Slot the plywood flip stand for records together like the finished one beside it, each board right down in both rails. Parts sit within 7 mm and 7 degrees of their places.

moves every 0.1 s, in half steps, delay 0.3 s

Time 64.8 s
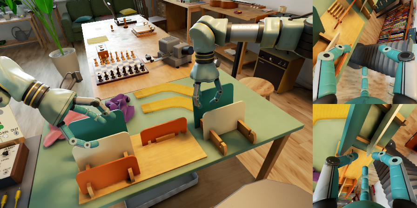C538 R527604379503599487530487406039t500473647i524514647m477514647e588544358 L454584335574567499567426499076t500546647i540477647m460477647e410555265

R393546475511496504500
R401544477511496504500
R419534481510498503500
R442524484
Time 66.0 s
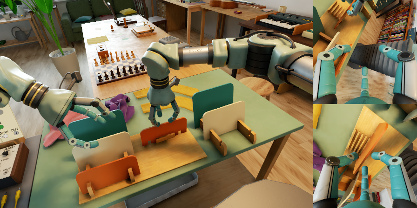C538 R494616373500600500533500406039t500473647i524514647m477514647e563552357 L454584335574567499567426499076t500546647i540477647m460477647e410555265

R505498498
hold
hold
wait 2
R503502499
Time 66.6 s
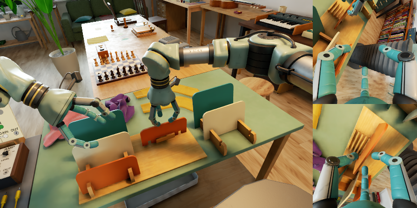C538 R495616373500600500533500406039t500473647i524514647m477514647e564552357 L454584335574567499567426499076t500546647i540477647m460477647e410555265

R504510497
R505524498
R506536497498500499500
R505542498
R504540497
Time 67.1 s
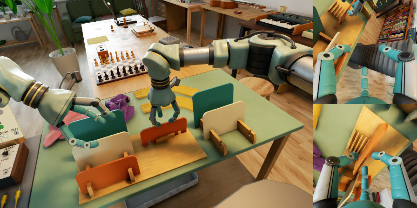C538 R495617373500600500533500406039t500473647i524514647m477514647e564553357 L454584335574567499567426499076t500546647i540477647m460477647e410555265

R501530498
R502520496
hold
hold
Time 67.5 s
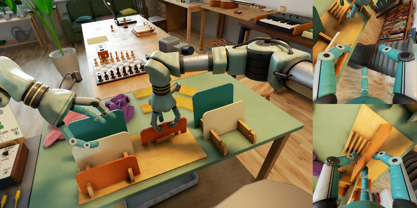C538 R495625373500600499533499406039t500473647i524514647m477514647e563557356 L454584335574567499567426499076t500546647i540477647m460477647e410555265

hold
hold
R501498498t500509500i492496500m508495500
Rt500512500i493496501m507496501
Rt500513499i493496500m507495500
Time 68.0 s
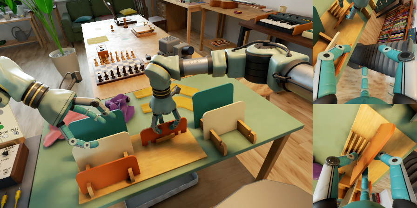C538 R495625373500600500533499406038t500473647i524513647m477514647e563557356 L454584335574567499567426499076t500546647i540477647m460477647e410555265

Rt500514497i494497500m505497500
Rt500515495m504498499
Rt500515494
Rt500515494i497496498m503497498
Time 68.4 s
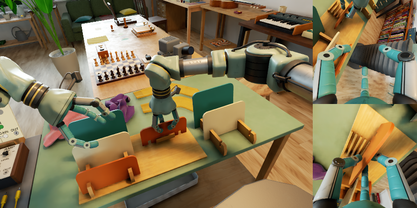C538 R495626373500600499533499406017t500488646i516509647m484509647e563558356 L454584335574567499567426499076t500546647i540477647m460477647e410555265

Rt500515494i495493497m504493497
Rt500515493i495489495m505489496
Rt500516492i494485494m506484495
Rt500516491i493483493m507483494
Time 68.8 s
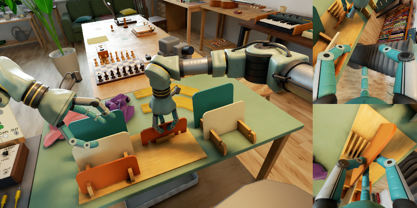C538 R495626373500600499533499406013t500495645i514512648m485512648e563558356 L454584335574567499567426499076t500546647i540477647m460477647e410555265

Ri492483493m508483493
hold
hold
R504490497
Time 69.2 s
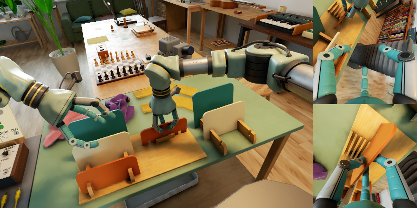C538 R495626373500600499533499406011t500495646i514511647m486511648e563558356 L454584335574567499567426499076t500546647i540477647m460477647e410555265

R504480497
R501462498
R502446496
R508434486e505472503
R520432472498500499500
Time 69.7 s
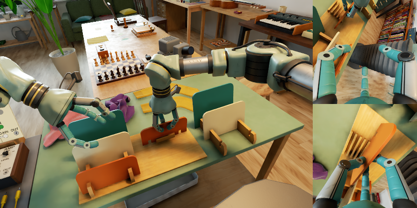C538 R495623373500600499533499406011t500495646i514511647m486511648e564556356 L454584335574567499567426499076t500546647i540477647m460477647e410555265

R538438452495500497500
R556448435491498495500
R579462439489498496500
R597472453487498495500
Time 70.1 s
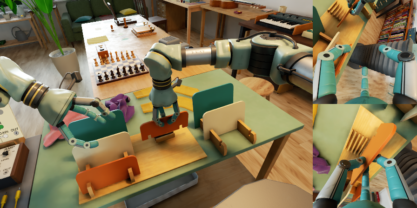C538 R497614370501600499533499406011t500495646i514511647m486511648e567551357 L454584335574567499567426499076t500546647i540477647m460477647e410555265

R615486479487500495500
R626496499487500495500
R635502513487500495500
R636504518487500495500
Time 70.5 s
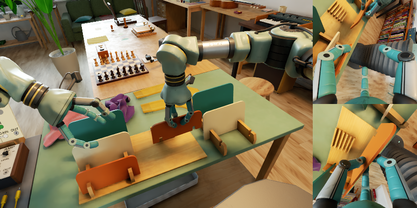C538 R511609362503600493534492406011t500495646i514511647m486511648e580549358 L454584335574567499567426499076t500546647i540477647m460477647e410555265

R636504518487498495500
R636504518487498495500
R634504517487498495500
R628506516487500495500
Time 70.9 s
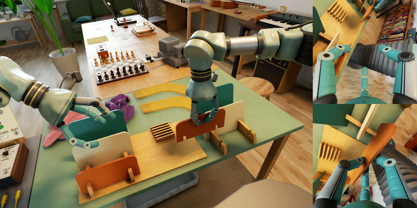C538 R535610364506599485534484407011t500495646i514511647m486511648e598548356 L454584335574567499567426499076t500546647i540477647m460477647e410555265

R610510512489500496500
R585516508491500495500
R554518502
R527518497
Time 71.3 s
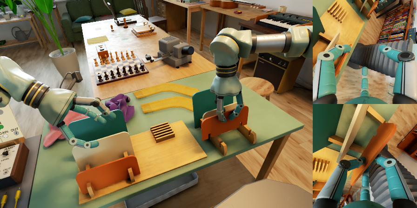C538 R553611367508597479534477409011t500495646i514511647m486511648e613547352 L454584335574567499567426499076t500546647i540477647m460477647e410555265

R510514494
R503508495
hold
hold
